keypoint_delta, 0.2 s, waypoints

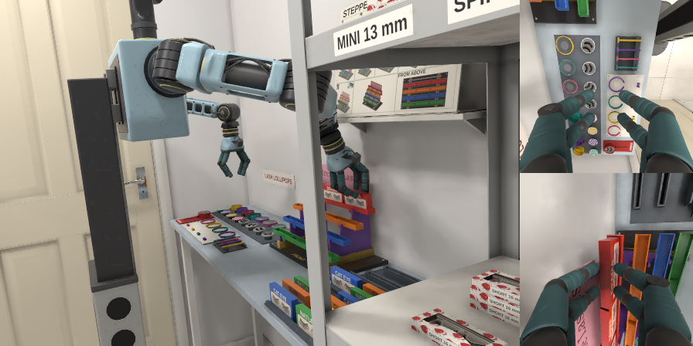R 250 238 1150, 38 91 17, -83 42 -37, 19, tips 19 -17 131, 19 18 131, -19 18 131, -19 -17 131. L -111 207 1499, 1 100 0, -91 1 -42, 32, tips 19 24 131, 19 -24 132, -19 -25 132, -19 24 131. Base. Camera 451, -1 14 99, 100 9 0

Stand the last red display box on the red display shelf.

R480484481502498501495501498t500498500i500502500m500502500r500498500 L500500500503500501495500498t500500500i500500500m500500500r500500500 B500500500
